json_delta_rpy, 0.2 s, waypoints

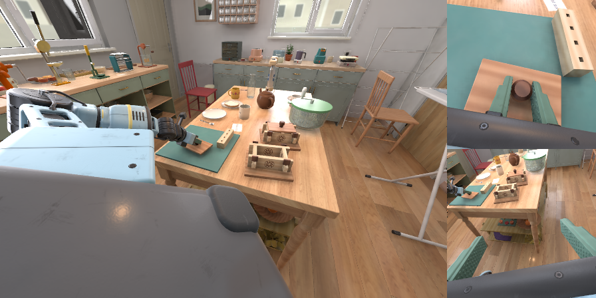R 378 -184 355, 38 84 -40, 92 -40 3, 110. L 275 739 54, 60 43 -67, 59 -81 0, 27. Base. Head 69 37. Camera 171 82 490, 28 75 -60, 94 -35 0

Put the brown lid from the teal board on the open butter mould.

{"right": {"position": {"x": -0.1, "y": -0.4, "z": 0.0}}, "left": {"position": {"x": 6.5, "y": -5.7, "z": 31.0}, "rotation": {"roll": 0.0, "pitch": 0.0, "yaw": 0.5}, "grip": 0.00}}
